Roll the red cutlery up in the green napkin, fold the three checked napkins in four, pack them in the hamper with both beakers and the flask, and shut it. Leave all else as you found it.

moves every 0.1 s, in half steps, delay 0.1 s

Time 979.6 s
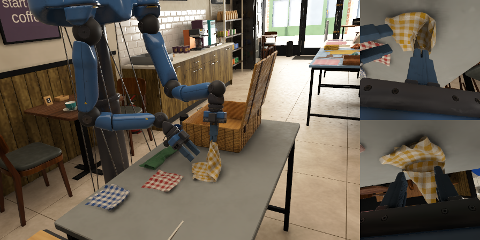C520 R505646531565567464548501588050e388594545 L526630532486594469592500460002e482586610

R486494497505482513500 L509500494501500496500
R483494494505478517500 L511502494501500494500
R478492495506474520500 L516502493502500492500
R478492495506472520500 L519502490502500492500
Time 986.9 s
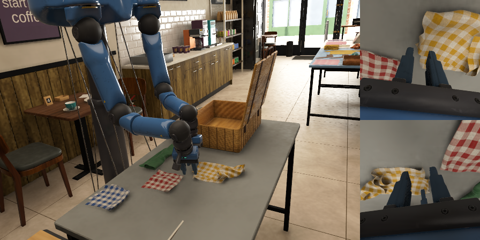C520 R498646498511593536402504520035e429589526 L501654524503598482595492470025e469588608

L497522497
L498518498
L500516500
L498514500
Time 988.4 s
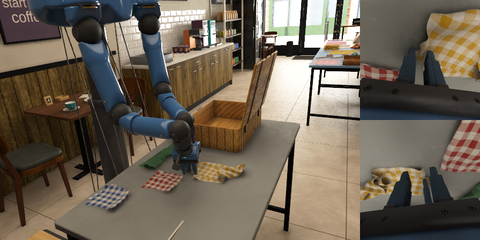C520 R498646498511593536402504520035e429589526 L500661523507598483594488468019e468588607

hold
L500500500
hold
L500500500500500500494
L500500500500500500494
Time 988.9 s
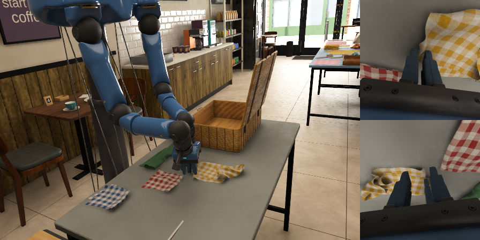C520 R498646498511593536402504520035e429589526 L500661523507598483594488468012e468588607

L500500500500500500495
hold
hold
hold
R500502502 L500494502
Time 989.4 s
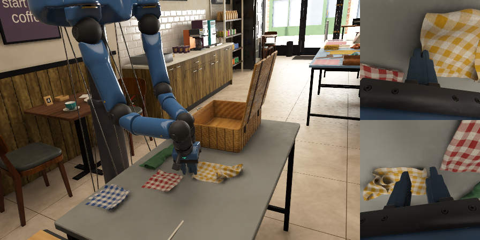C520 R498646498511593536402504520035e429589526 L500661523507598483594488468002e468588606

R499504506 L502486502499498504500
R499506512498498502500 L503480503498496510500
R503508515496498501500 L505474505498494510500
R503512517494498501497 L508470510496488509500
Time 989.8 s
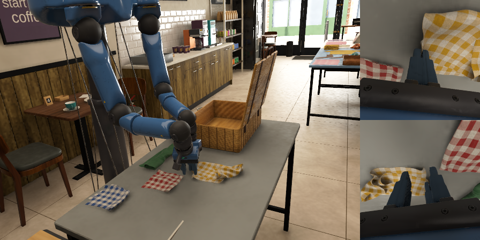C520 R499647500510593534402504519035e428590528 L501657524502598482595493471002e469588608

R502514521492496500497 L513468515492480509500
R504516521492496500500 L516468520491474506500
R504514519492496500500 L517468524491472504500
R502514521492496500500 L518466522491472504500
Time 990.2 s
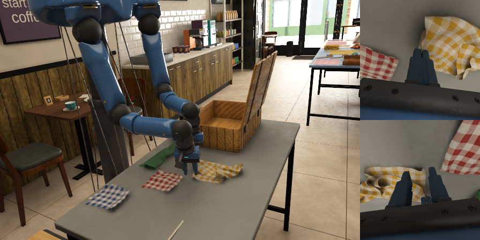C520 R499650504509595529401505516032e427590530 L504651527501597477599496486002e469590612

R502514521492496500500 L518468522491472506500
R503512517492498498500 L516472520491474504500
R503510513494498499500 L513478515493480503500
R502506509 L509486508496486501500
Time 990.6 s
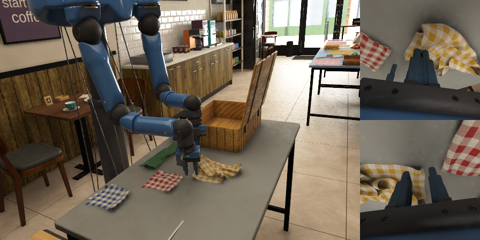C520 R500653508509597524401506513032e426591533 L508644532503595470600499506002e467592619

L503494503
hold
hold
R500506508495504503500
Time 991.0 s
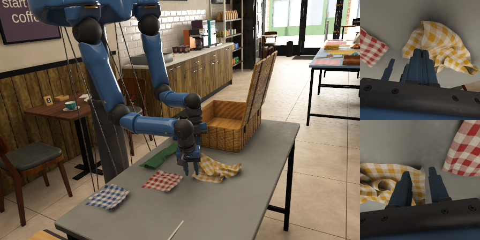C520 R500654509509597523401506513032e425592534 L508643533504595469599500511002e467592620

R503512517491510504500
R504514521489512504500
R504514521489512504500
R503518517491510504500
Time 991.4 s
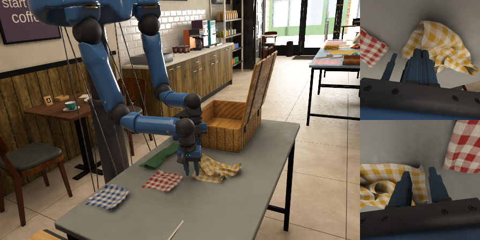C520 R501657512507598516402504520032e424592536 L508643533504595469599500510002e467592620

R500520510
R501518506498502502500
R500516500
R500508500
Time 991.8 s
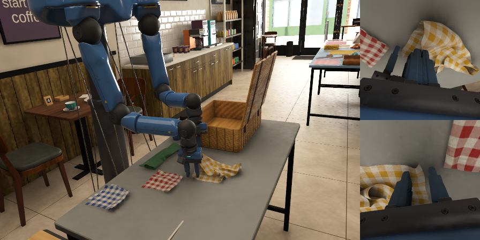C520 R501661514506599512403503523032e424592538 L508643533504595469599500510002e467592620

R500502500
R500502500500500500495
hold
hold
hold
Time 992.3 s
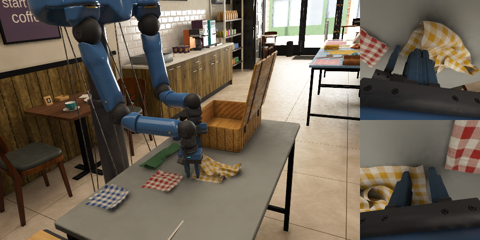C520 R501661514506599512403503523032e425592537 L508643533504595469599500510002e467592620

hold
hold
R498502502502500500493
hold
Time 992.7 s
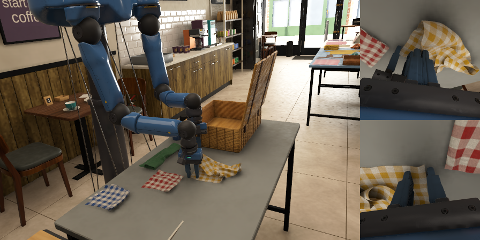C520 R501661514506599512403503523021e425592537 L508643533504595469599500510002e467592620

hold
hold
R500502500500500500492
hold
hold
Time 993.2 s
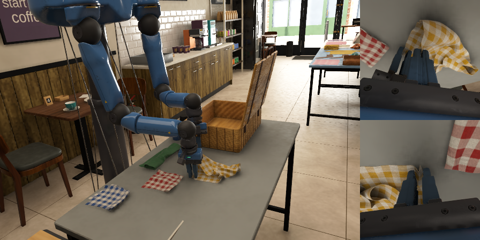C520 R501661514506599512403503523012e424592537 L508643533504595469599500510002e467592620

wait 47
R498502500500500500494
R498502500500500500494
R498502500500500500494
hold
hold
R498504502502500500495
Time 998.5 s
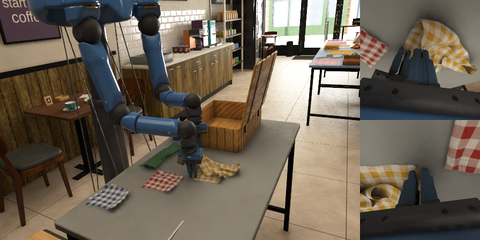C520 R501661514507599512403504523004e424592538 L508643533504595469599500510002e467592620

hold
hold
R500504500500500502500
hold
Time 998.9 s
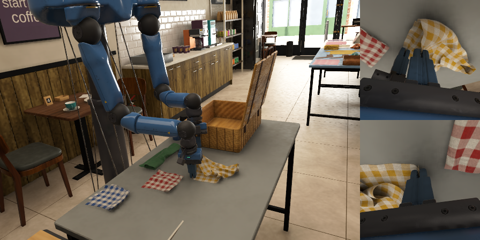C520 R501661514507599513403504523003e424592537 L508643533504595469599500510002e467592620

hold
hold
R498498500
R496486499502502500500
R498474500504502501500
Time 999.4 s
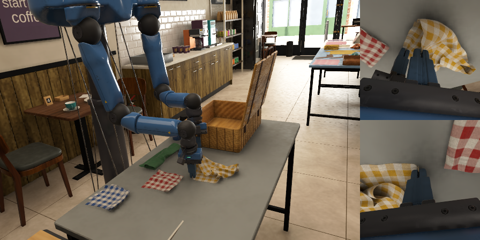C520 R501660514506599513403503524002e424592538 L508643533504595469599500510002e467592620

R498470502505502503500
R498470502503504503500
R498472500504504501500
R498482500
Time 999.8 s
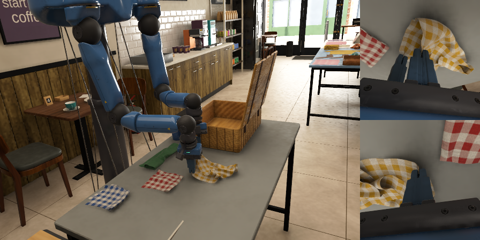C520 R501654514505599515403501526002e424592537 L508643533504595469599500510002e467592620

R498492500
hold
hold
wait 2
R500496500 L502496502502494502500
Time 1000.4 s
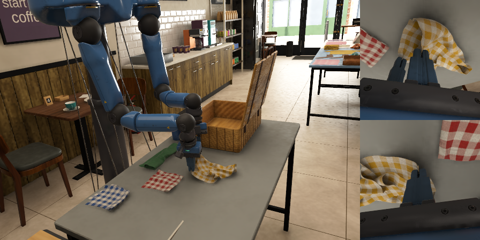C520 R500653514505599516404501526002e424592537 L508643533504595469599500510002e467592620

R498492498498502498500 L505494505502486502500
R498486498497502497500 L509492506502478502500
R498484498497502497500 L509490508503472503500
R497480497495504495500 L510488510503468503500
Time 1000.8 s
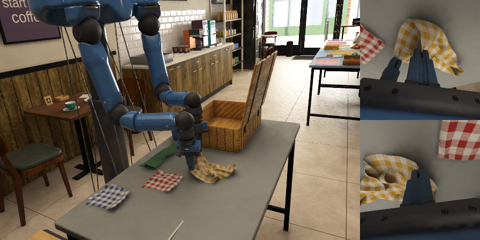C520 R500650514507599515404503527002e423593537 L510642534506596471597501523002e467592620

R497476497495504493500 L512488511503466503500
R497474495495504493500 L512488511503466503500
R497472493493504492500 L510488510503466503500
R497472495493506492500 L510488510503468503500
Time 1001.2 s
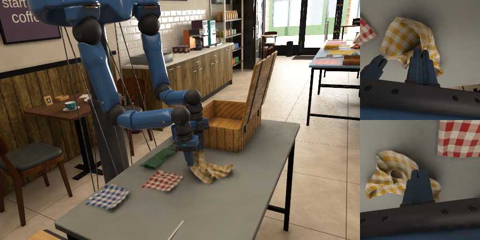C520 R499645513512599511405509530002e420593539 L512639536510596476588502547002e467592620

R497472495493506492500 L510488510503468503500
R499470494492504490500 L510488510503466503500
R499470494492504490500 L510488510503466503500
R499470496494506489500 L510488510503468503500
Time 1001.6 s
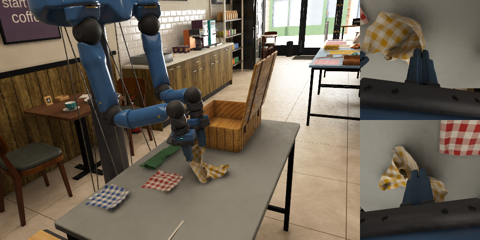C520 R499638511520598503407518533002e415594541 L515636539514597482571503570002e468591618

R501470494494506489500 L510488510503468503500
R501470494492504488500 L510486510502466502500
R501470494492504488500 L510486512500466502500
R501470494492506488500 L510484512496468501500
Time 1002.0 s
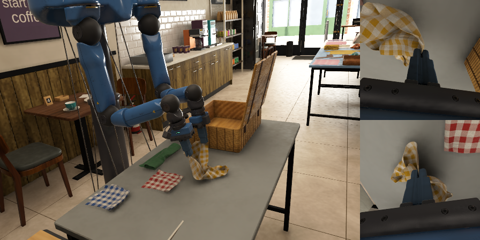C520 R499632510528596498410527535002e412595542 L517634541516598487554503584002e469591617

R501470494492506488500 L510484512494468501500
R501470494492504488500 L510484512494468501500
R501468494492504488500 L510482510492468500500
R501468494492504488500 L508482510490468500500
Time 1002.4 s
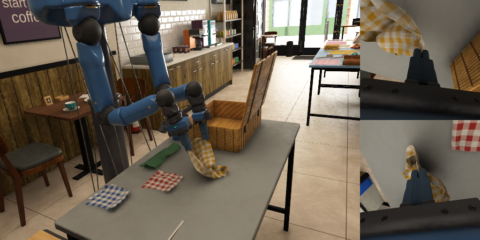C520 R499625509536593491415537537002e409595544 L519630543518597486531508595002e469591618

R503470495492504488500 L508482510488468498500
R503470495492506490500 L508480512488470498500
R503470495492506490500 L508480512486470497500
R505468495494504489500 L510480512486470497500
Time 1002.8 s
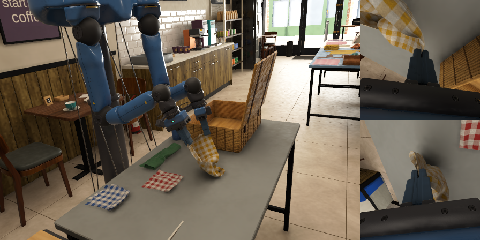C520 R500618507543589484420546538002e406595545 L521626546523596482508516598002e467592621

R506468493494504489500 L510480510486470497500
R506470493492504488500 L508480510486470497500
R505470495492502488500 L508480512484470497500
R507468495494502491500 L510478512485470495500
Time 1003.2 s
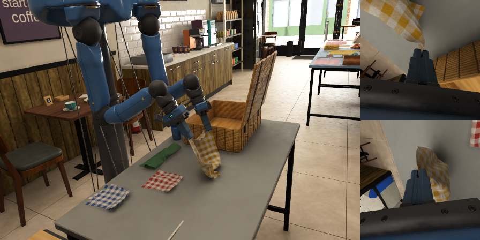C520 R501612506550584479425555537002e404595546 L523621548530593478485527595002e465593624

R507468495494504491500 L510478512487470495500
R508470493494504491500 L508478510484470497500
R508470493494502491500 L510476508484472497500
R508470493494502491500 L510472508482472496500
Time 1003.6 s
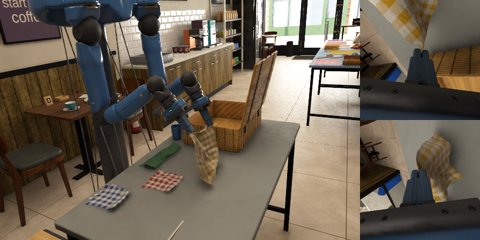C520 R503605505556579474430562536002e404595546 L525616551538589475465539585002e463594628

R508470493494504491500 L512468509483472494500
R507468495494504491500 L513464507481474494500
R509468496494502489500 L514460503479476493500
R509468494494502489500 L516456501477476491500
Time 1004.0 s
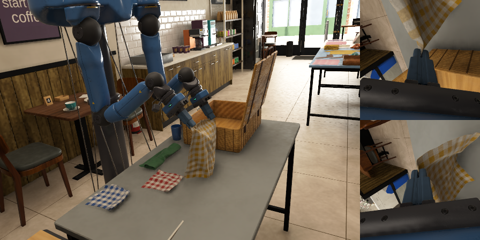C520 R505597503562572468436569534002e404595546 L528608552548583471450553568002e462594630

R508470493494502491500 L516452499477478491500
R507472495493502492500 L517450497475480491500
R507476497495502493500 L517448497475480491500
R505480497495502493500 L517448497475480491500
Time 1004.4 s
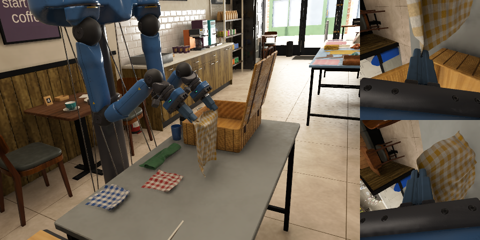C520 R506591502565567464441574532002e405595546 L532597552559573465444568548002e461594631

R503484497497502495500 L517450497478482489500
R503488497497502495500 L513462499483486492500
R502490498 L508476500489490496500
L504488499
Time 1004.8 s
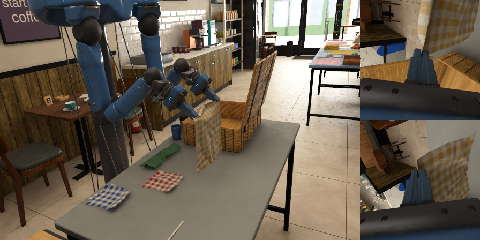C520 R507588502567564462444577531002e405595546 L535589551566565463444576533002e461594631

hold
hold
hold
hold
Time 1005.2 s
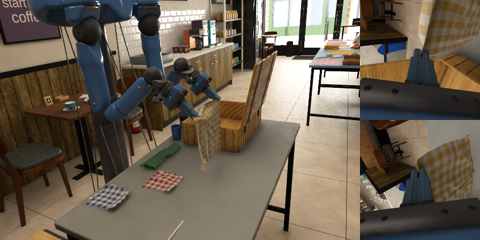C520 R507588502567564462444577531002e405595546 L535588551567565463444576532002e462594630

hold
hold
hold
hold
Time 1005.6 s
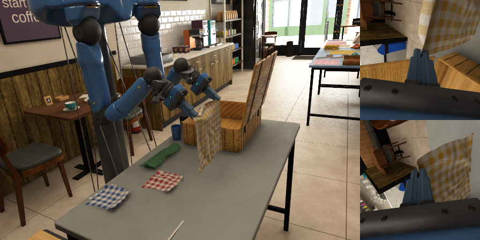C520 R507588502567564462444577531002e405595546 L535588551567565463444576532002e462594630

hold
hold
hold
hold
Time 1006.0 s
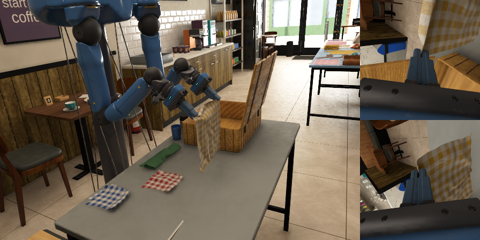C520 R507588502567564462444577531002e405595546 L535588551567565463444576532002e462594630

hold
hold
hold
hold
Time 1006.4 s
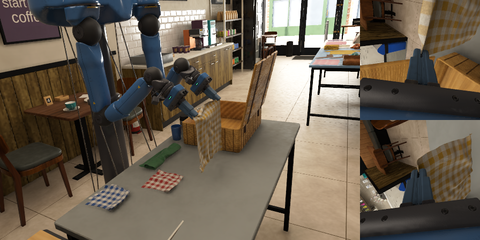C520 R507588502567564462444577531002e405595546 L535588551567565463444576532002e462594630

hold
hold
hold
hold
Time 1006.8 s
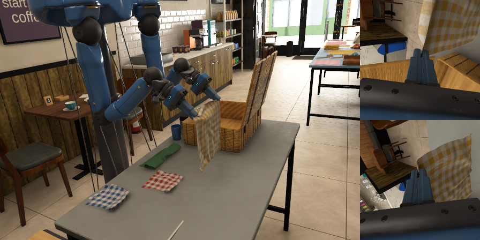C520 R507588502567564462444577531002e405595546 L535588551567565463444576532002e462594630

hold
hold
hold
hold
